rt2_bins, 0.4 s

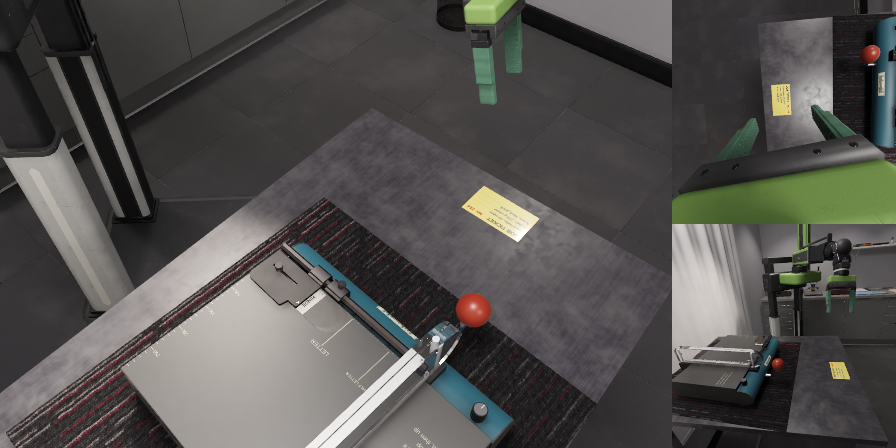R 725 -378 293, 22 -22 -95, -58 -81 5, 91. Camera 439 -1163 909, 2 63 -77, 100 -4 -1

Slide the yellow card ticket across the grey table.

0 151 109 133 126 113 107 51
